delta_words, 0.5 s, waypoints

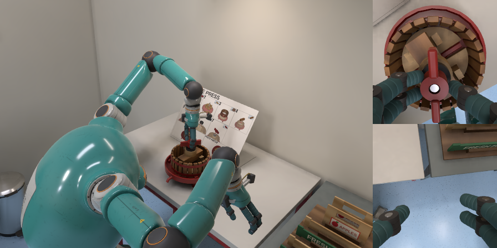R 192 704 679, 31 95 1, 65 -20 -73, 59, tips 0 -39 145, 12 37 146, -12 38 146. L 44 713 1125, 0 100 1, 17 1 -99, 28, tips 0 23 146, 12 -21 147, -12 -22 146. Base. Camera 882, 2 49 87, 100 -4 0

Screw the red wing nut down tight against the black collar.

R right 0 open 1t500500500i500500500m500501500 L right 0 cw 28 close 22t500476490i500519493m500517494 B500500500
